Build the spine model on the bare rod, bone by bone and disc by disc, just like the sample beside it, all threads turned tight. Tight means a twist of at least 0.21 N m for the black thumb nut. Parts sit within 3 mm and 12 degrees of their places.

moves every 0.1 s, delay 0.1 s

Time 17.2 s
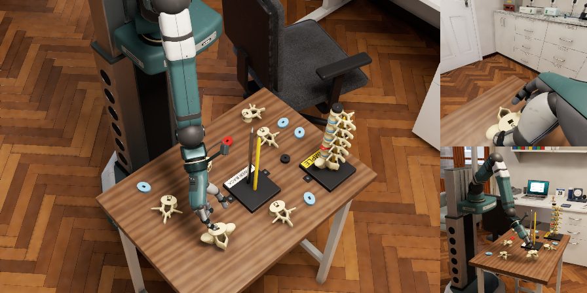C551 R500830454556579477456504410037t515511625i515583626m506544575e471709529

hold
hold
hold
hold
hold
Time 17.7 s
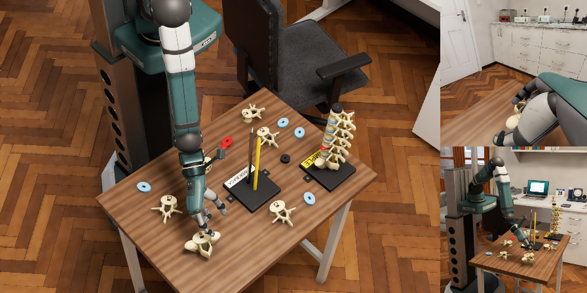C551 R499832452558575470454500411037t515511625i515583626m506544575e471713526

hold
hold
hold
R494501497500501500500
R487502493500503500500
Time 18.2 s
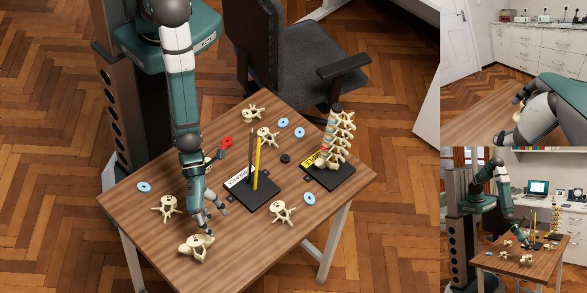C551 R499832452558575470454500411037t515511625i515583626m506544575e471713526

R478503487500505500500
R474503484500505500500
R476503486500505500500
R482502490500504500500
R489501495
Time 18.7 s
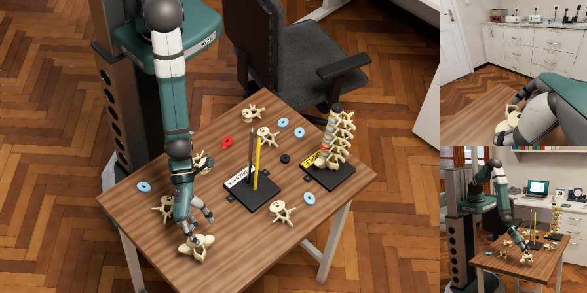C551 R488834445556575465447500415037t515511625i515583626m506544575e466715523

hold
hold
R499500500
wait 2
R498502498501499502500
R497505497502498503500
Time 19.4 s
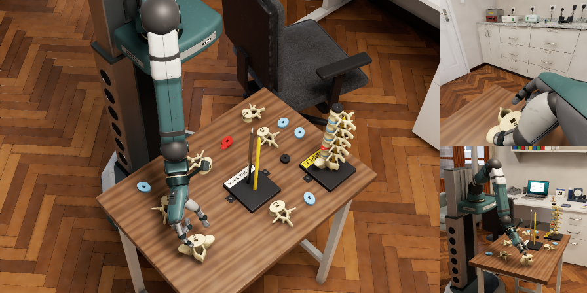C551 R486834444555575464446500416037t515511625i515583626m506544575e465716523

R496510497502498503500
R496513498502499503500
R498514498
R499513499
R500510500
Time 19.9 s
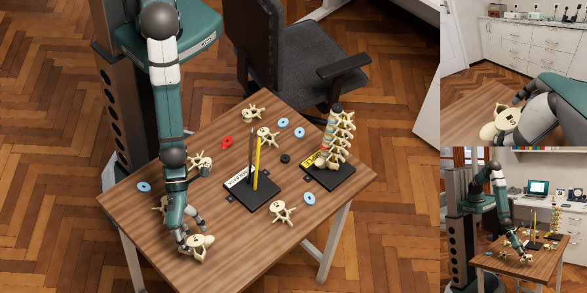C551 R484839443552579468448500415037t515511625i515583626m506544575e465719521

R500506500500500500500
R500502500
hold
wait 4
R500499500
hold
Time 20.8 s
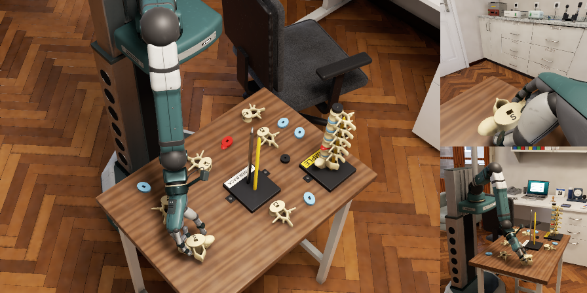C551 R484842443552579468448500415037t515511625i515583626m506544575e465721519

hold
hold
Rt500506500i500495500
hold
Rt500506500
Rt500504500i500495500
